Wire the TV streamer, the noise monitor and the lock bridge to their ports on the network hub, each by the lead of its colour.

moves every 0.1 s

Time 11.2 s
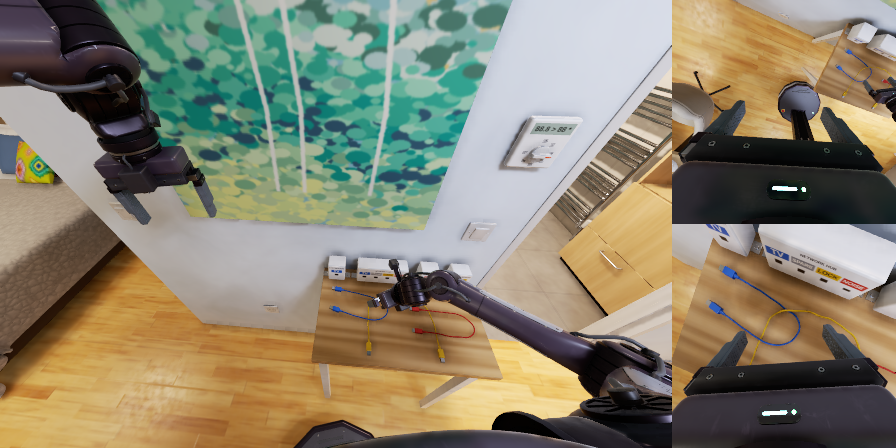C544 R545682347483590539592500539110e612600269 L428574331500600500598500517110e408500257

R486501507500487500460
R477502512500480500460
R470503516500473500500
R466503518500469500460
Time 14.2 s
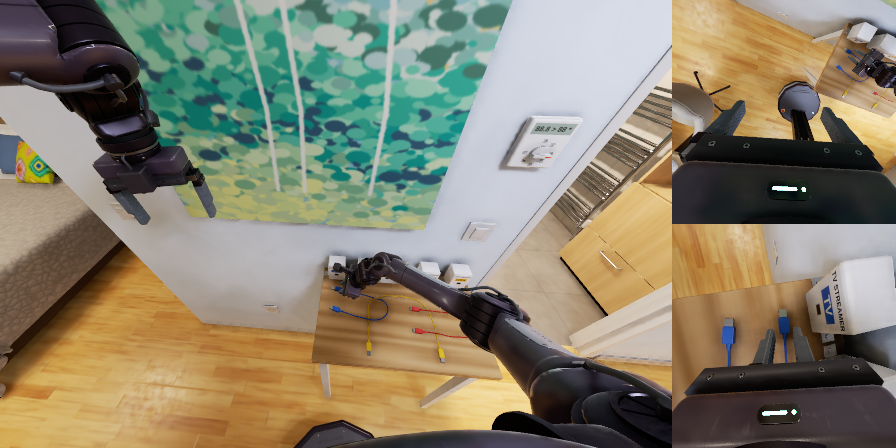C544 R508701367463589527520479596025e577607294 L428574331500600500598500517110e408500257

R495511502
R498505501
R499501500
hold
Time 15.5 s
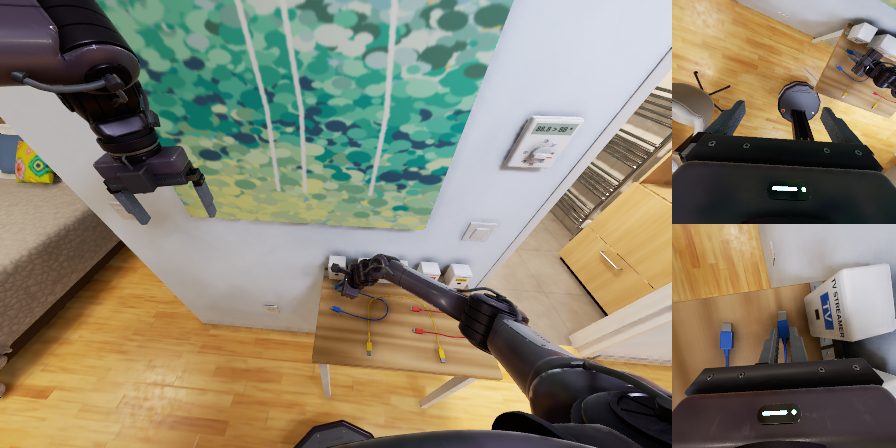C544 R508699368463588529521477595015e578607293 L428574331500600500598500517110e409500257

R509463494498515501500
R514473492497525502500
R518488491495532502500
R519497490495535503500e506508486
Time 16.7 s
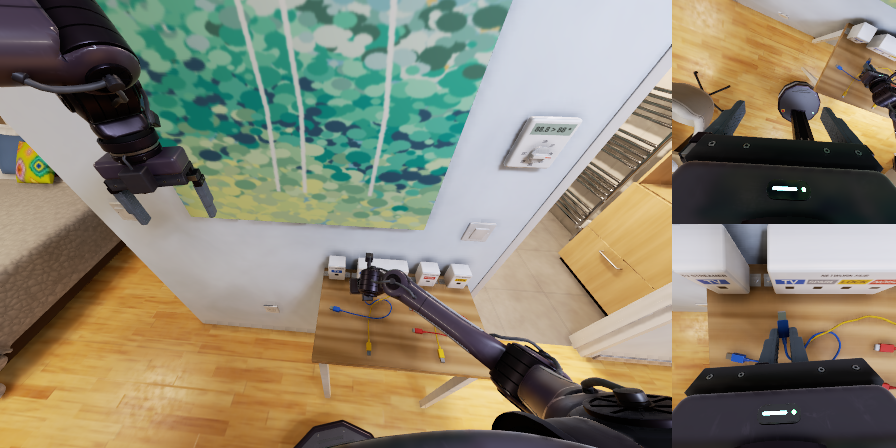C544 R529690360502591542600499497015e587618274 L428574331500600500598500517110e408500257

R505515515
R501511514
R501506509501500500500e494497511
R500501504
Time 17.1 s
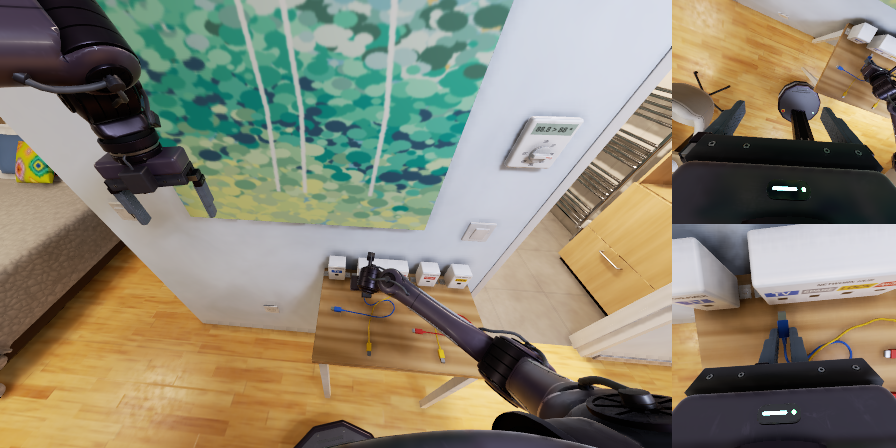C544 R531695366504591542600500492015e583617277 L428574331500600500598500517110e409500257

R501500500
R500499499
hold
hold
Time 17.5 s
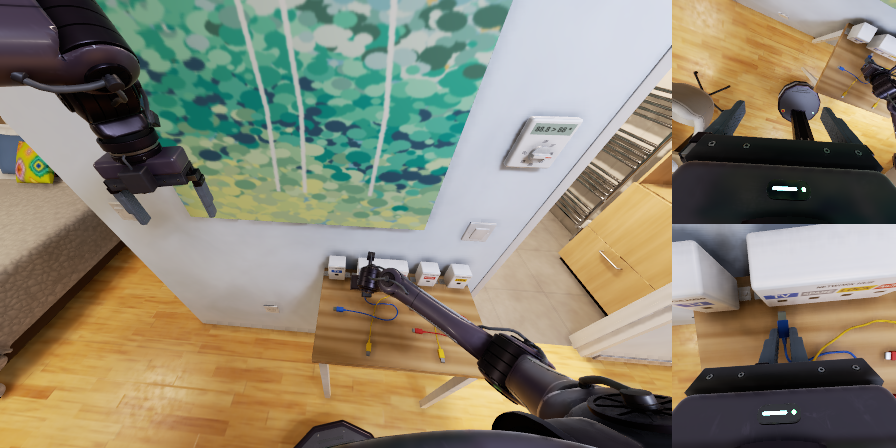C544 R531696366504590542600500492015e583617278 L428574331500600500598500517110e408500257

hold
hold
R500499499
R500499500
hold
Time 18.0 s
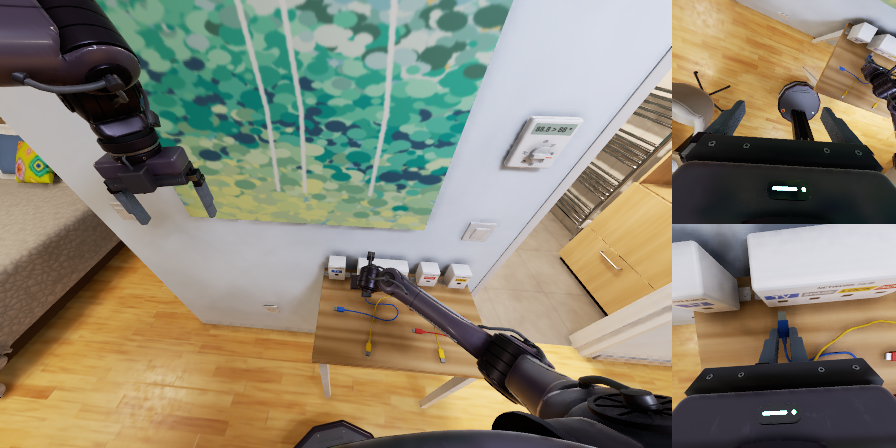C544 R531696366504590542600500492015e583617278 L428574331500600500598500517110e409500257

hold
hold
R502499502
R503498505499500501500
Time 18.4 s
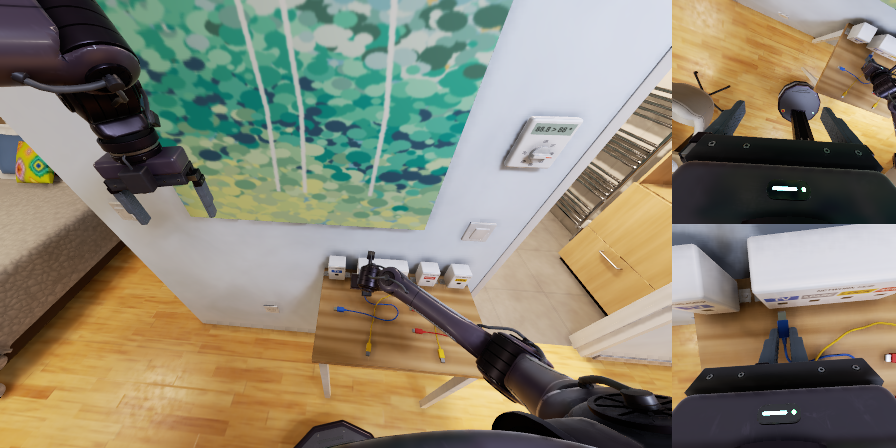C544 R531696367504591542600500492015e583617278 L428574331500600500598500517110e409500257

R503498506
R502499505500500500500
R501500505
R501499504
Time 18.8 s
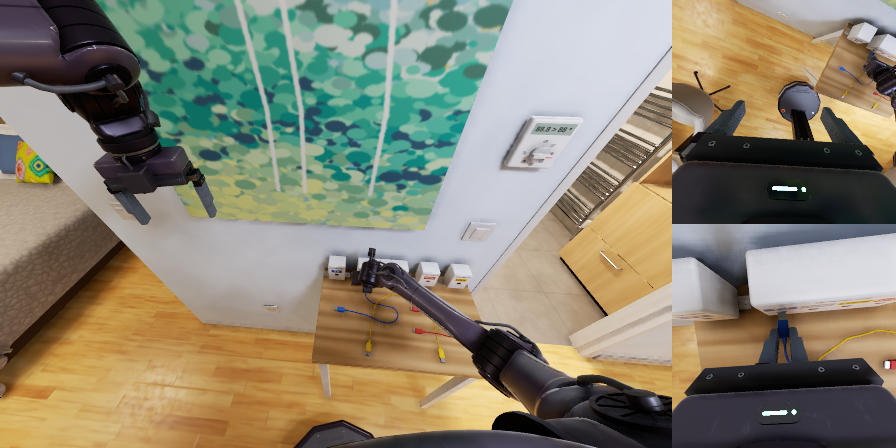C544 R532696370503591542600500492015e581616280 L428574331500600500598500517110e409500257

R500498504
R500498505
hold
hold
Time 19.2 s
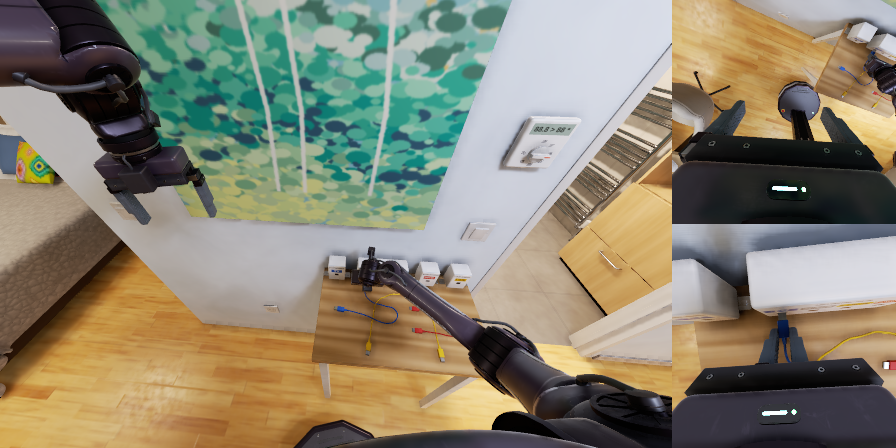C544 R532696371504591541600500492015e580616282 L428574331500600500598500517110e409500258

hold
R501499509
R501499512
R502498516
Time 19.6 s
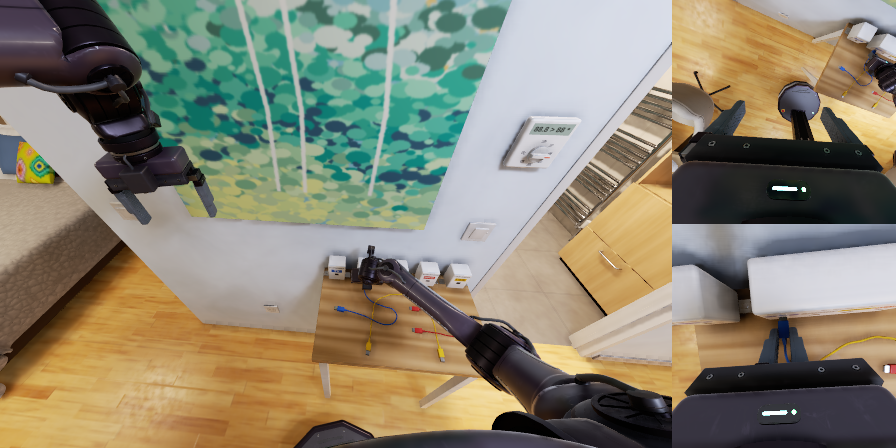C544 R532696373504591540600500492015e579616283 L428574332500600500598500517110e409500258

R502498514
hold
hold
hold
R501498506
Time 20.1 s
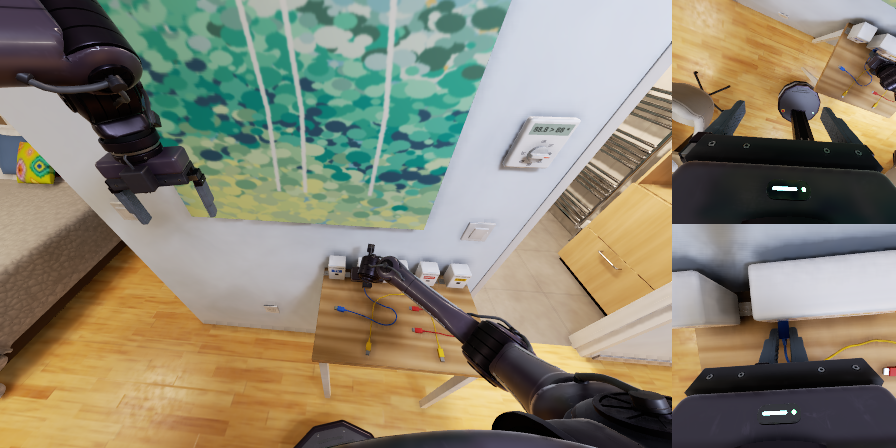C544 R532696375503592540600500492015e578616285 L428574332500600500598500517110e409500259

R501498502
R501498500
R500498498
R500498498
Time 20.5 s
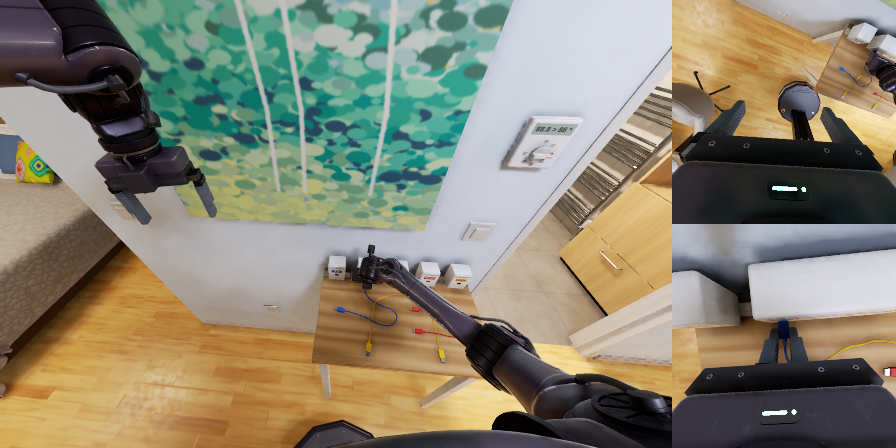C544 R532696373503591541600500492015e579616282 L428574331500600500598500517110e409500257

hold
hold
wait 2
R501498499501500500513
hold
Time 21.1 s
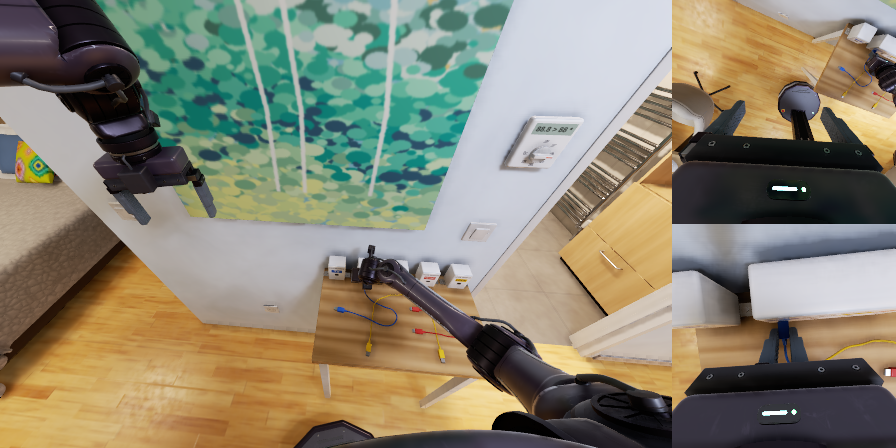C544 R532696373503591542600500492015e579616281 L428574331500600500598500517110e409500257

hold
hold
R500498499
R500499499
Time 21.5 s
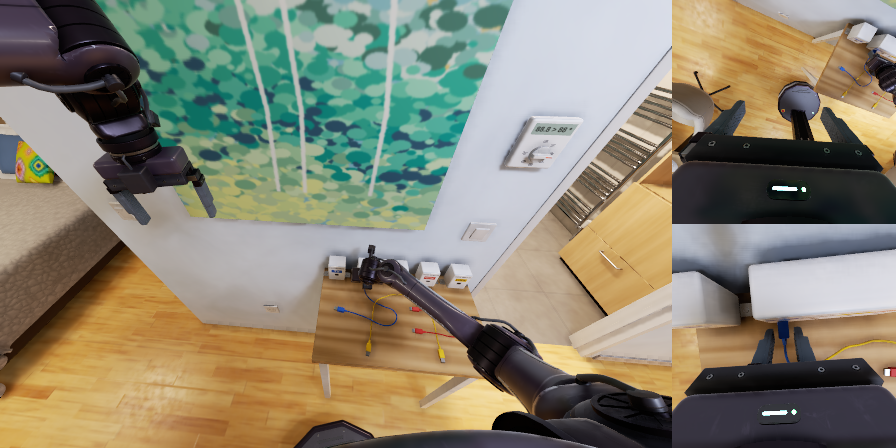C544 R532695373503591542600500492028e580616282 L428574331500600500598500517110e408500257

R500498498
R499491495500498500500
R498484490500494500500
R493483484500484500500
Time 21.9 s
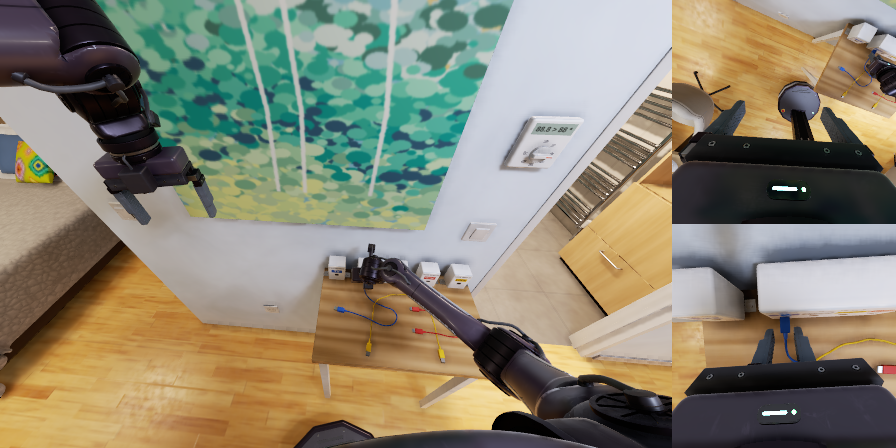C544 R531691370500591542600500500028e582616280 L428574331500600500598500517110e409500257

R489487479500473500500e519494498
R487492480500467500500e518491502
R486497481500465500500e513490504
R485499482500465501500
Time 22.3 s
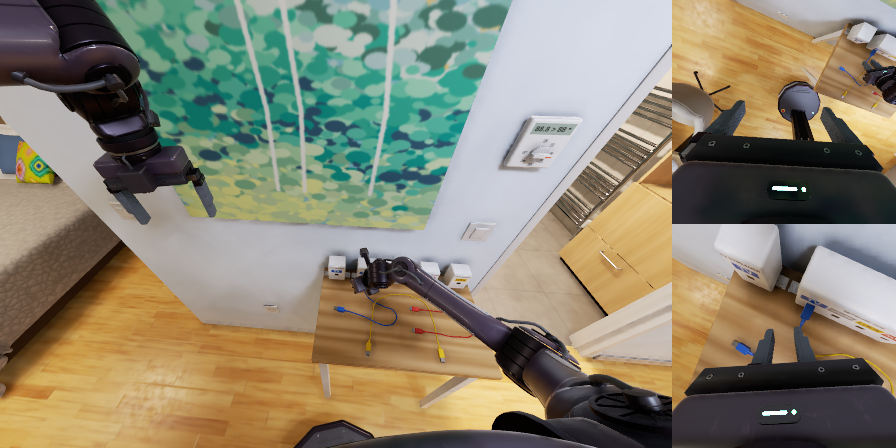C544 R525688362480591537588500548028e590613279 L428574331500600500598500517110e408500257

R485500482500465501500
R485499482500465500500
R486500481500465500500
R486501481500468500500
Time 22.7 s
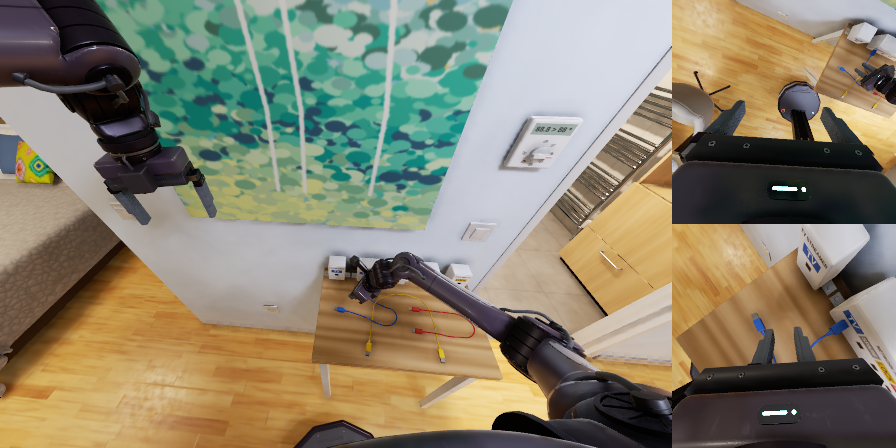C544 R518689354464591522552500586028e592609283 L428574331500600500598500517110e408500257

R486504481500472500500
R486509482500479500500
R488512484500486500500
R492511487500493500500
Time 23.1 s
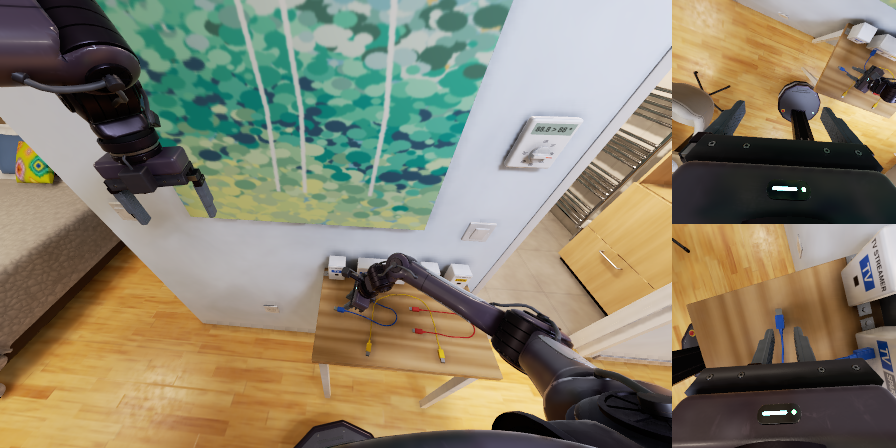C544 R513693347459591511525500597028e590608286 L428574331500600500598500517110e409500257

R495508492
R498504496
R500501498
hold
hold
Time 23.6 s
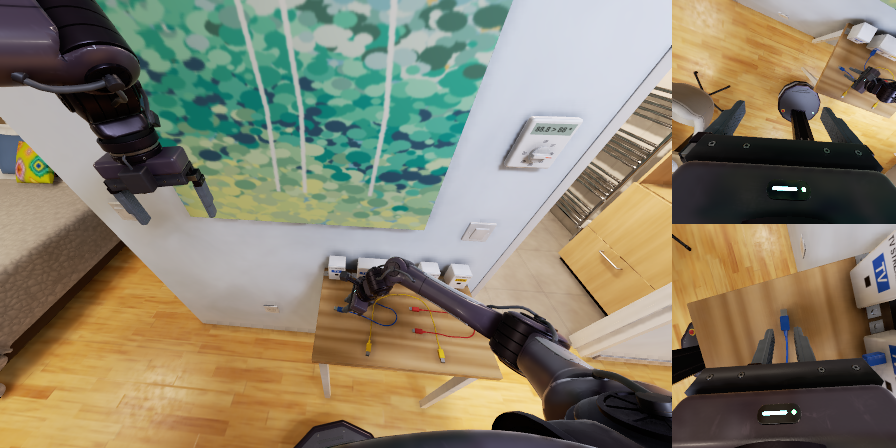C544 R512695346459591510525500597028e589609285 L428574331500600500598500517110e408500257

hold
R496506501
R493513502500499500500
R492517501
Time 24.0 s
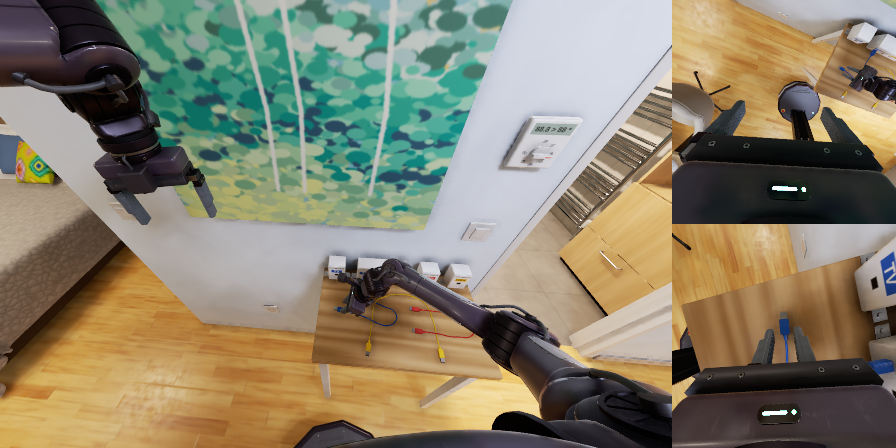C544 R510699347459591510524500597028e586610286 L428574331500600500598500517110e408500257

R495518501
R497515500
R499510500
R501504499
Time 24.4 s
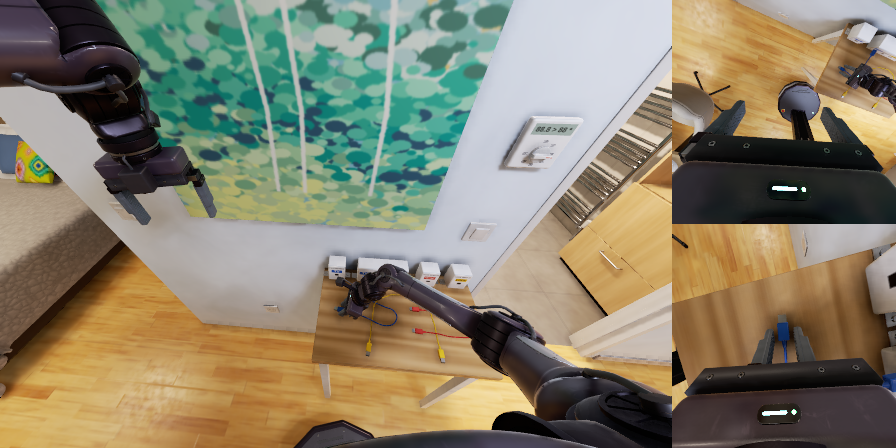C544 R509705347459591510524500597028e582612287 L428574331500600500598500517110e409500257

hold
hold
R500499499500500499472
hold
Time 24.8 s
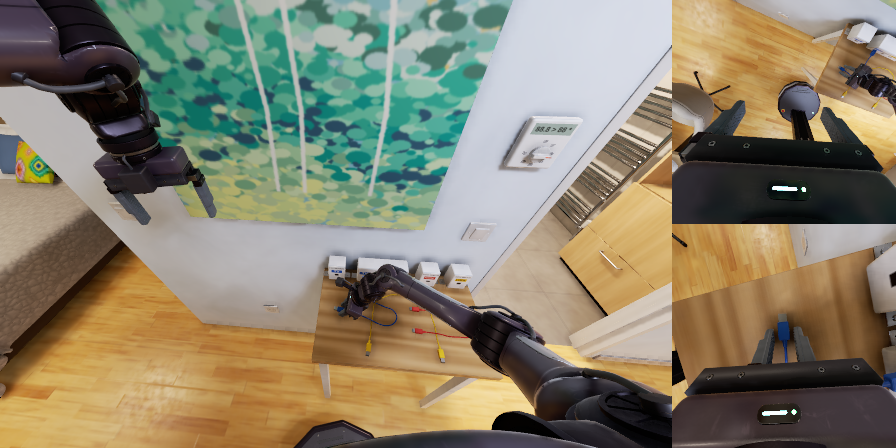C544 R509705347459591510524500597028e581612287 L428574331500600500598500517110e408500257

R500499500500500500500
hold
hold
hold
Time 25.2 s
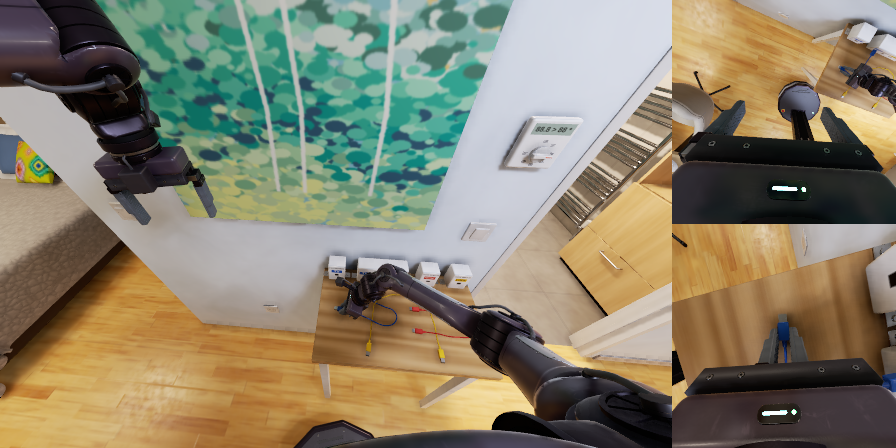C544 R509705347459591510524500597015e581612287 L428574331500600500598500517110e409500257

hold
hold
R500489498
R500478499500501500500
R500468502500507500500
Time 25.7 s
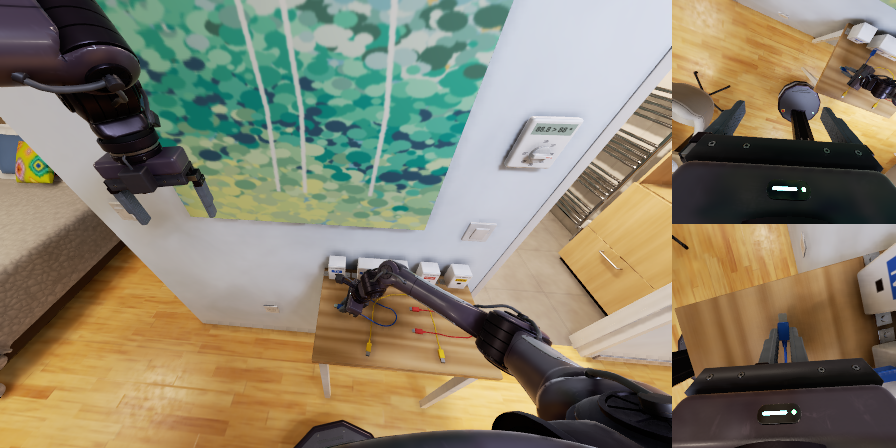C544 R509699347460591511526500597015e584611286 L428574331500600500598500517110e409500257

R498463504500515500500
R496472507500524500500
R495487509500531500500
R494495511500534500500
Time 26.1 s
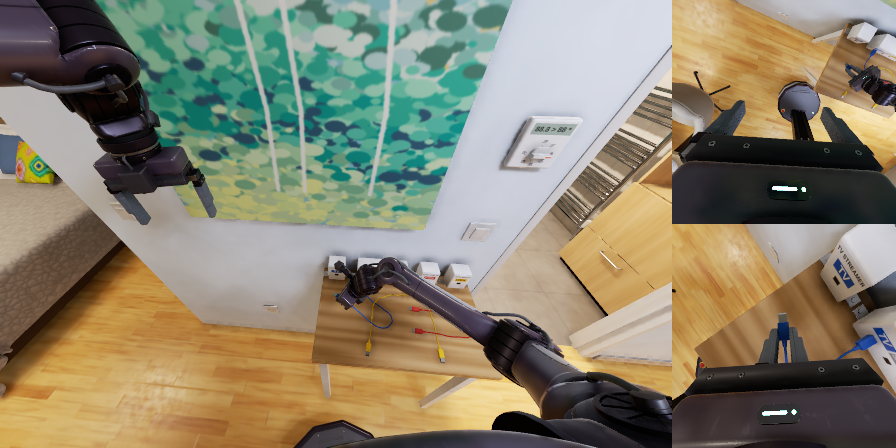C544 R507689351467591525561500579015e586612283 L428574331500600500598500517110e408500257

R494498511500535500500
R494500511500535500500e483510496
R494500511501535500500
R495499511501535500500
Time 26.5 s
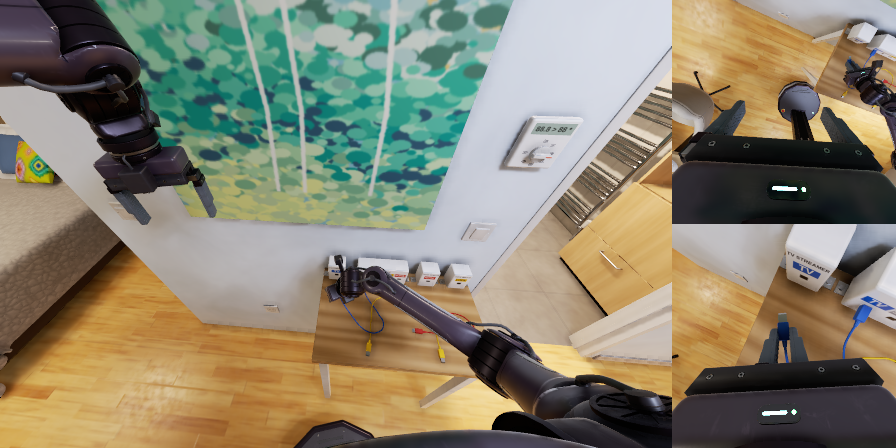C544 R504689357485591539593500536015e580617280 L428574331500600500598500517110e409500257

R495500510500534500500
R495504513500531500500
R496508517500526500500
R499512518500515500500
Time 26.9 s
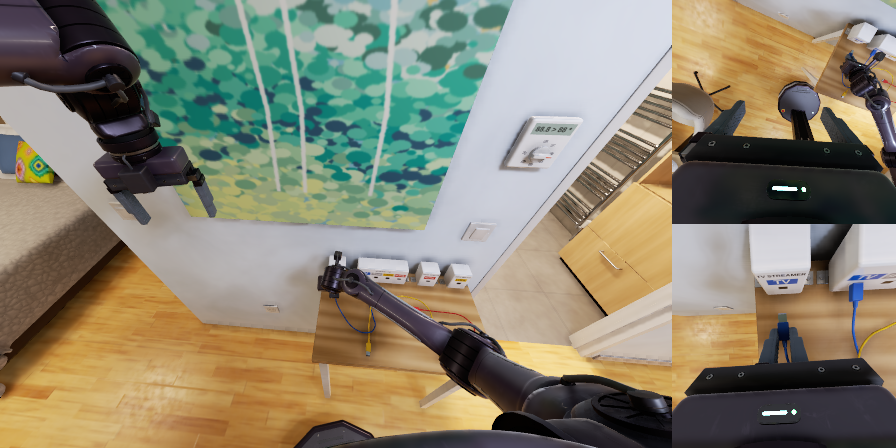C544 R502692364502591541600500494015e567619281 L428574331500600500598500517110e409500257

R501514517501505500500
R503511513
R502505508
R501502503
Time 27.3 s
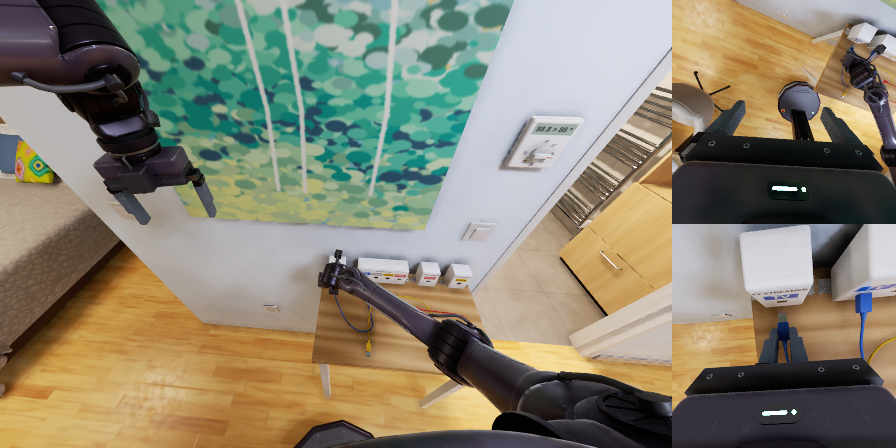C544 R503696369503591542600500492015e562617285 L428574331500600500598500517110e409500257

R500500500
hold
hold
hold
hold
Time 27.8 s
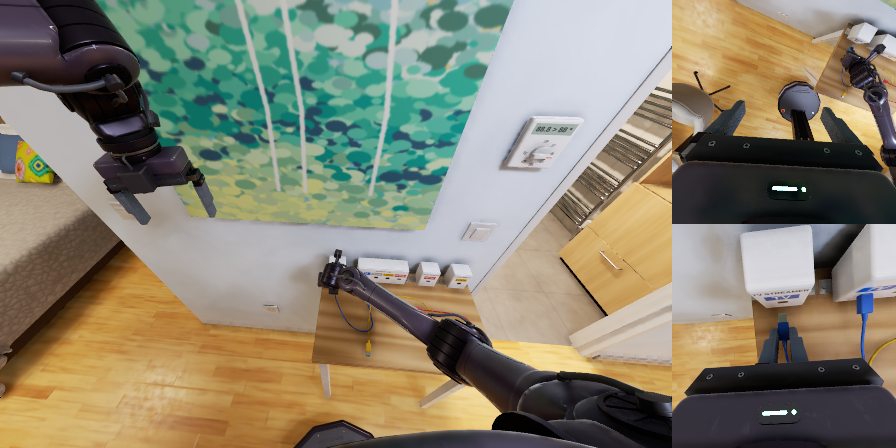C544 R503697369503591542600500492015e561617285 L428574331500600500598500517110e409500257

R503499503
R504499507499500499500
R503499508
R501499506500500500500
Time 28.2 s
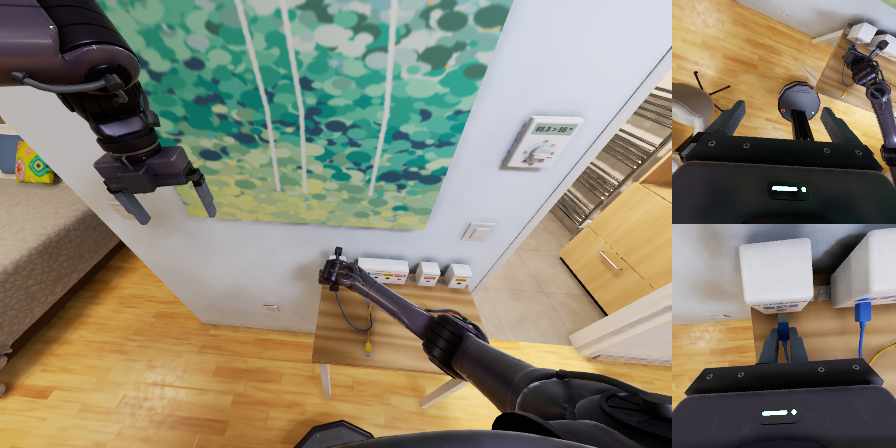C544 R504697372504591541600499492015e560616287 L428574331500600500598500517110e409500257

R501499505
R501499504
R501499504
R502499505
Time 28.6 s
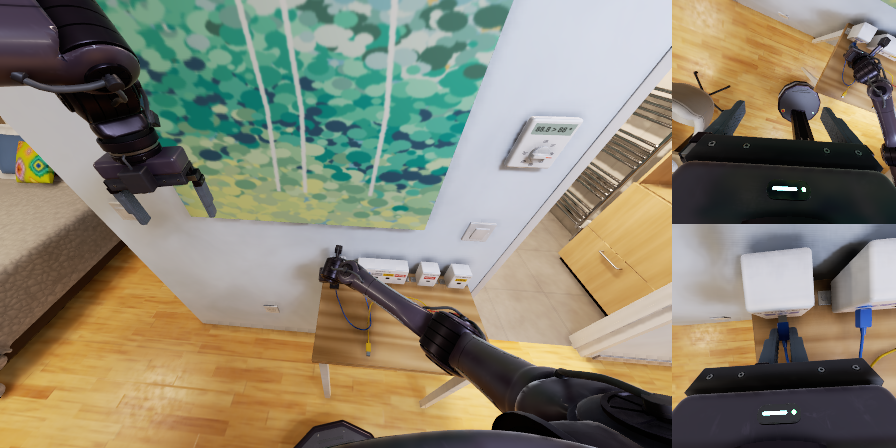C544 R504697374504591541600499492015e558615288 L428574331500600500598500517110e409500257

hold
hold
hold
hold
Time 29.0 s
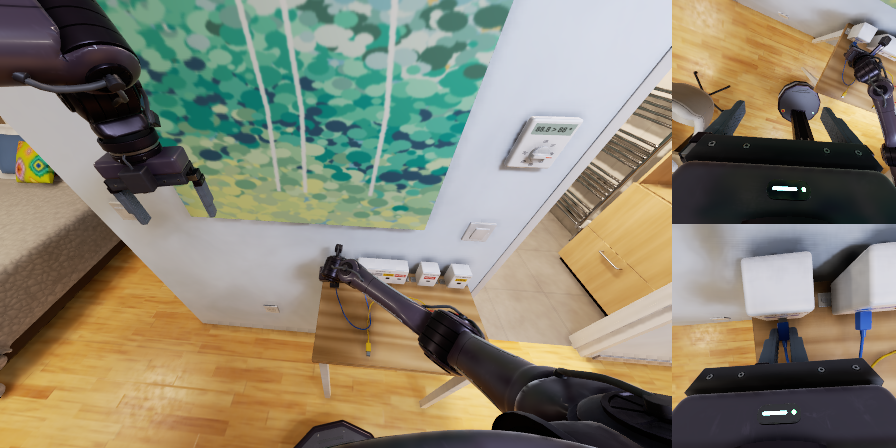C544 R504697375504591541600499492015e558615289 L428574331500600500598500517110e409500257

R501499504
R502499508
R502499511
R502499514
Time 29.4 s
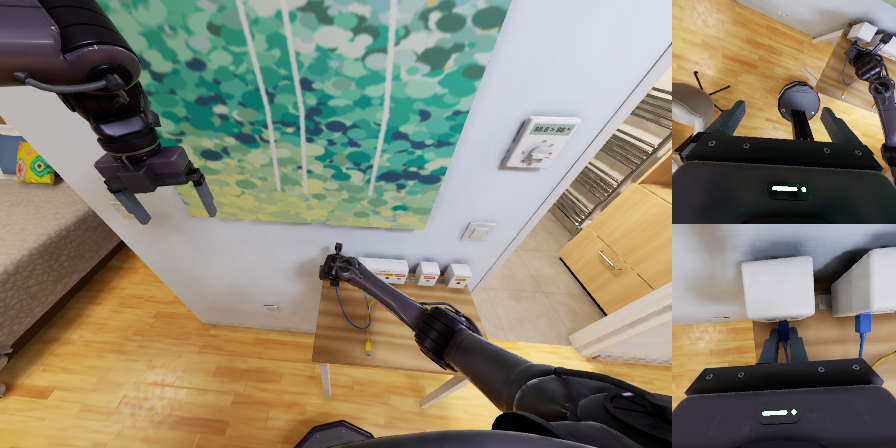C544 R504697378504591540600499492015e556614291 L428574332500600500598500517110e409500259

hold
R502499510
hold
hold
R502499506
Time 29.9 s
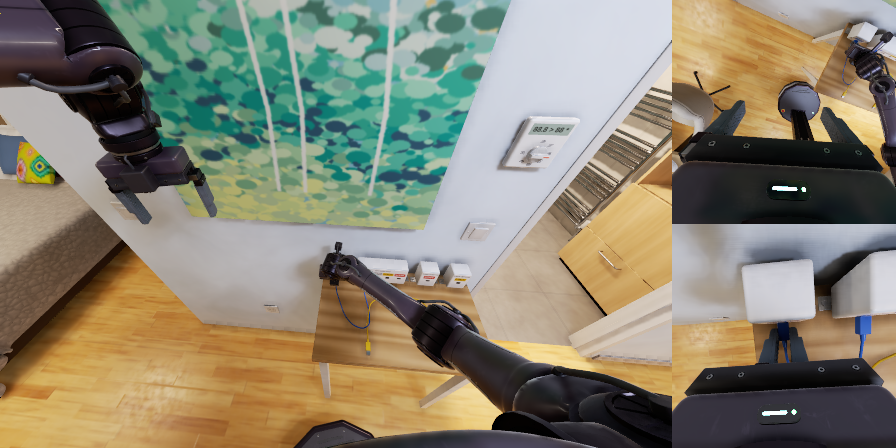C544 R504697378504592540600499492015e555613292 L428574332500600500598500517110e409500259

R502499503
R501499500
R501499498
hold
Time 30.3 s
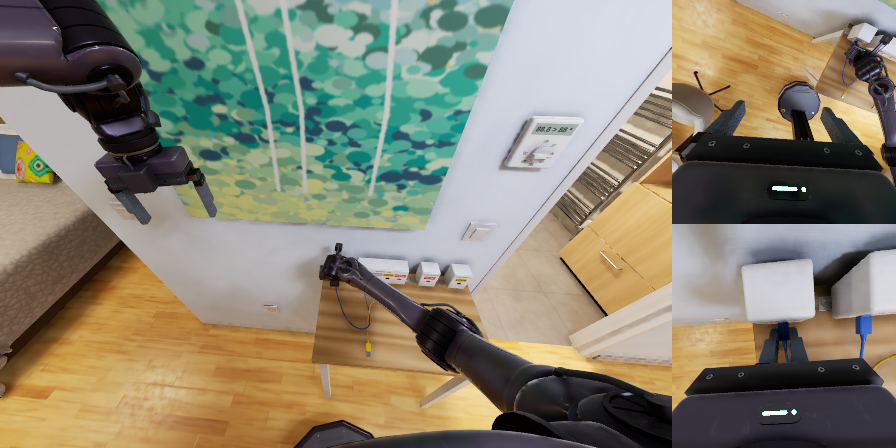C544 R504697376504591541600499492015e557614289 L428574331500600500598500517110e409500257

hold
hold
hold
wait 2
R501499498
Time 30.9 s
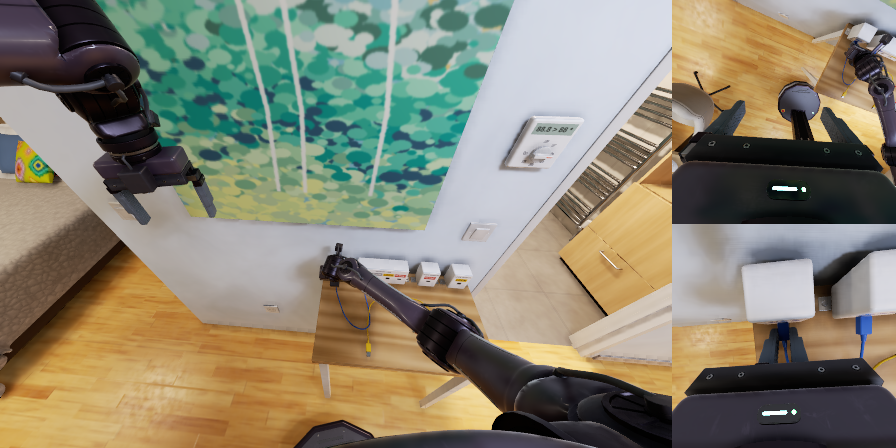C544 R504697376504591541600500492015e557614289 L428574331500600500598500517110e409500257

R502499497
hold
hold
hold
R502499498
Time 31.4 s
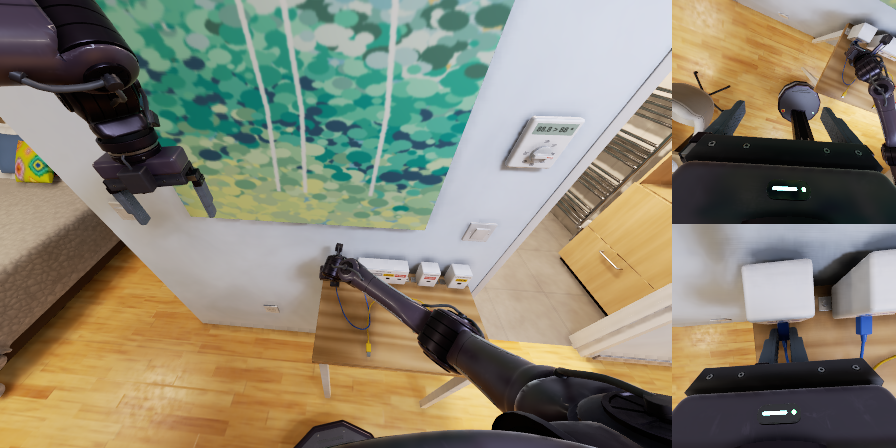C544 R504697376503591541600500492015e558615288 L428574331500600500598500517110e409500256

R502499499500500500513
hold
hold
hold
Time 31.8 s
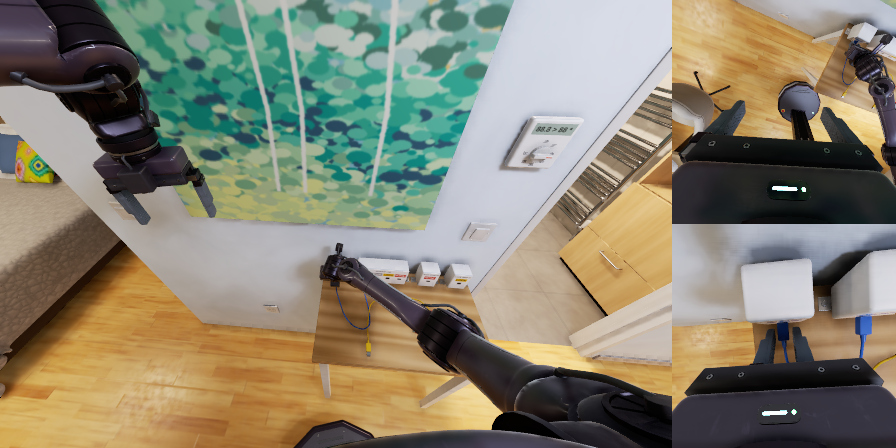C544 R504697376503591541600500492028e557615289 L428574331500600500598500517110e409500257

hold
hold
R501497498
R502490495500499500500e506499501
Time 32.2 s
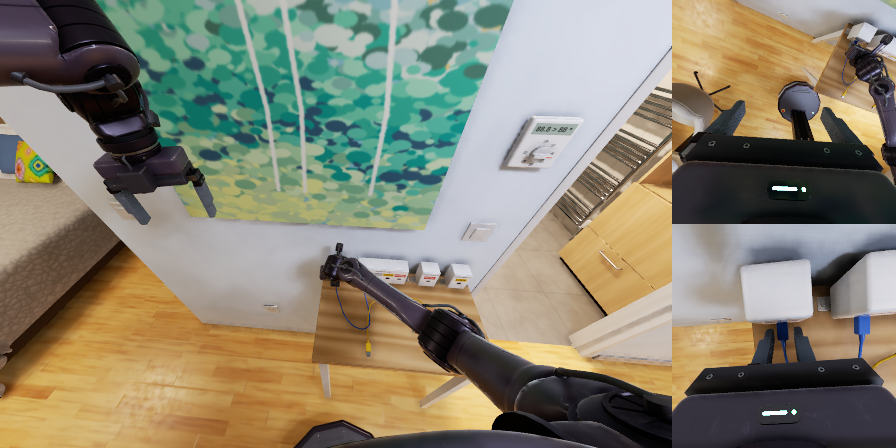C544 R504696376504591541600500492028e558615289 L428574331500600500598500517110e409500257

R506483491500497500500e515501498
R519482486499489500500
R534485482498480500500
R545491482497475500500
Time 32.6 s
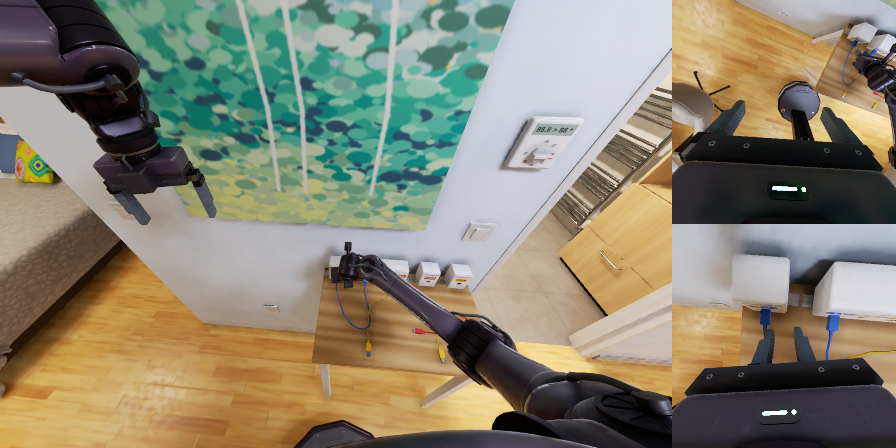C544 R515689370495592540599499514028e572617284 L428574331500600500598500517110e409500257

R548497484497472500500
R549500484497471500500
R549500484497471499500
R549499483497470498500e536480500
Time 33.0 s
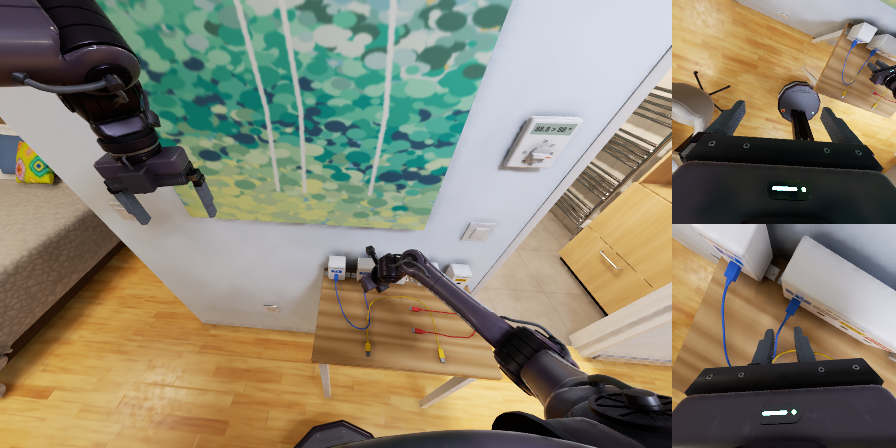C544 R535689363481593530584500555028e590613279 L428574331500600500598500517110e408500257

R549499483497470498500
R550499483497471498500
R550499483498471498500
R549499483498470498500
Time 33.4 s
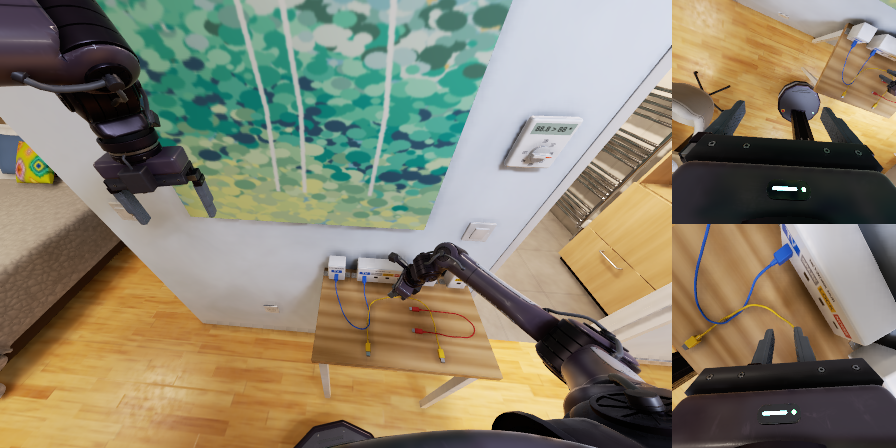C544 R558689356473595516551500586028e603603278 L428574331500600500598500517110e408500257

R549500483498471498500
R546502484499474498500
R540505485500479498500
R531509487500486498500
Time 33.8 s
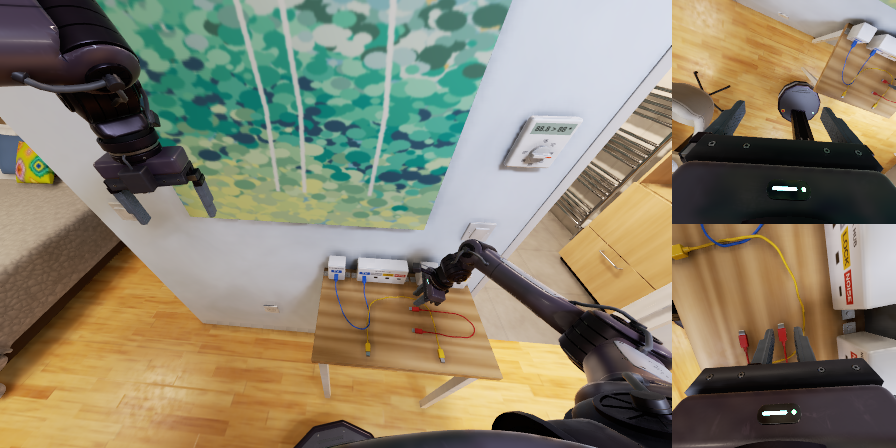C544 R577691349472596505517500598028e609596279 L428574331500600500598500517110e408500257

R523511490500492499500
R515509493
R509507496500499499500
R503504497
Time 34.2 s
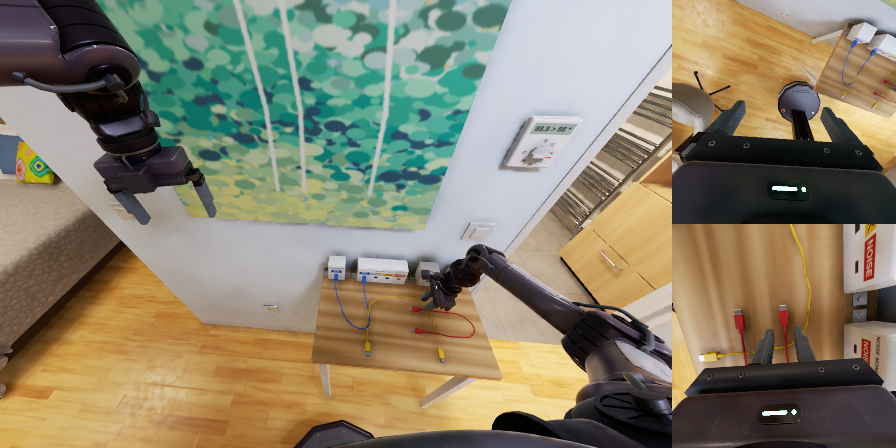C544 R583695347473596503512501599028e610596279 L428574331500600500598500517110e408500257

hold
hold
hold
R500499499
R499500499
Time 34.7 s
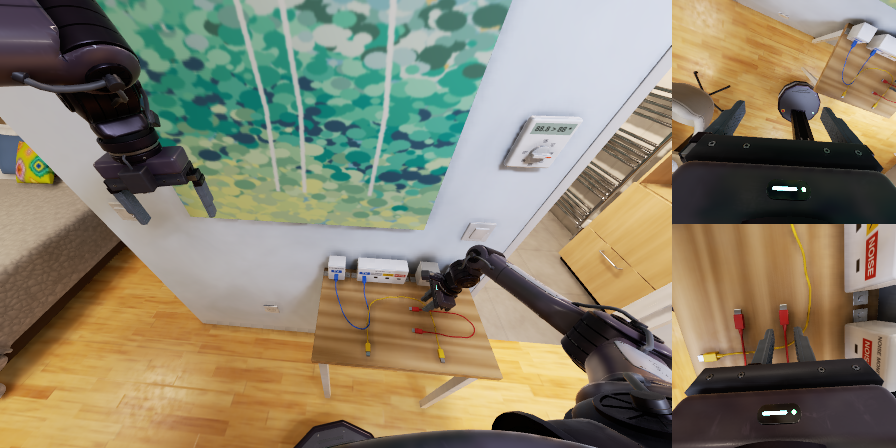C544 R583695347473596503512500599028e610596279 L428574331500600500598500517110e408500257

R494505500
R490511501500501500500
R490516500
R493518500501501500500
